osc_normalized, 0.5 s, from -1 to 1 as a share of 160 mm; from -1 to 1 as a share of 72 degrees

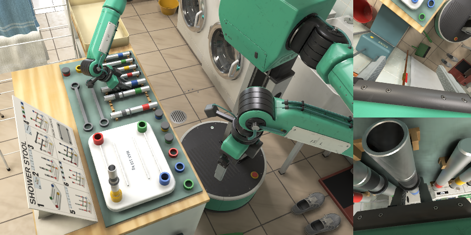R 473 -318 868, -69 13 -72, -18 -98 0, 25. L 525 371 1231, 0 -1 -100, -96 -26 1, 110. Base. Camera 921 592 1906, -41 -48 -78, -82 56 8

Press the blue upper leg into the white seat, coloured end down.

[0.053, 0.110, 0.435, -0.014, -0.209, 0.175, 0.99, -0.001, -0.002, 0.001, 0.000, 0.000, 0.000, -1.00, 0.000, 0.000, 0.000]
